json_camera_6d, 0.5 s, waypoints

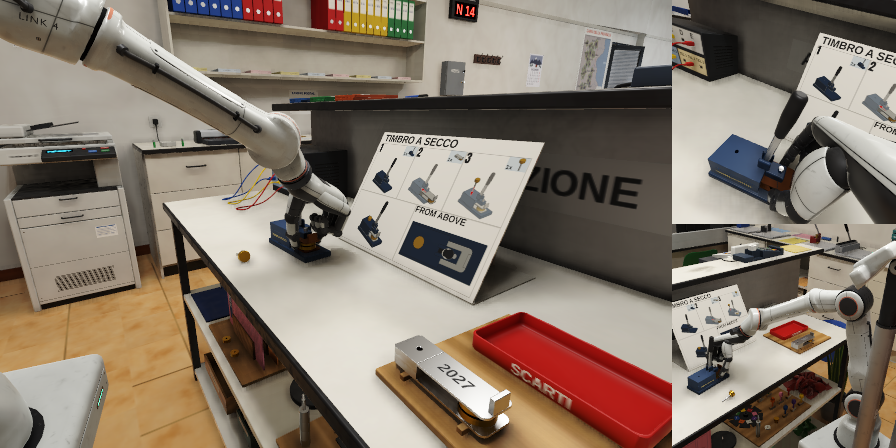R -63 33 859, -21 82 53, 80 -18 58, 22, tips 21 34 176, 22 93 178, 9 62 102, -14 57 91, -30 56 82. Base. Camera 323, -1 -96 -29
{"arm": {"position": [-0.063, 0.033, 0.859], "rotation": [-0.569, -0.543, 0.617, 0.796, -0.176, 0.579], "gripper": 0.022, "thumb": [0.021, 0.034, 0.176], "index": [0.022, 0.093, 0.178], "middle": [0.009, 0.062, 0.102], "ring": [-0.014, 0.057, 0.091], "little": [-0.030, 0.056, 0.082]}, "base": [0.000, 0.000, 0.000]}

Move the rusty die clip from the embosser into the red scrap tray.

{"arm": {"position": [-0.040, 0.040, 0.830], "rotation": [-0.570, -0.546, 0.615, 0.797, -0.184, 0.575], "gripper": 0.007, "thumb": [0.022, 0.046, 0.174], "index": [0.024, 0.081, 0.175], "middle": [0.010, 0.062, 0.094], "ring": [-0.014, 0.058, 0.083], "little": [-0.030, 0.058, 0.075]}, "base": [0.000, 0.000, 0.000]}
